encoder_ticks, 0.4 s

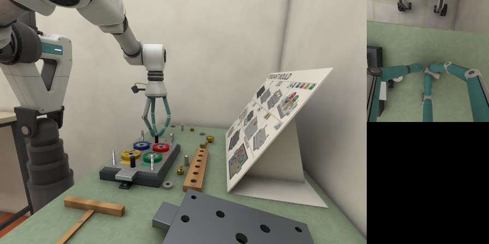R joints 110 16 -107 119 96 -73 34, 462 74 846, 0 0 -100, 40 91 0, 14, tips 0 -17 200, 10 5 201, -9 5 201. Torso joints 270. Base. Camera 700 -579 1066, -19 95 -24, 98 20 2
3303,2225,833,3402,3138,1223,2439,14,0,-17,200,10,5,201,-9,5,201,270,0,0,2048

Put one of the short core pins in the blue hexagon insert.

3311,2221,860,3387,3163,1201,2310,0,0,-17,199,-1,4,198,1,5,198,270,0,0,2048
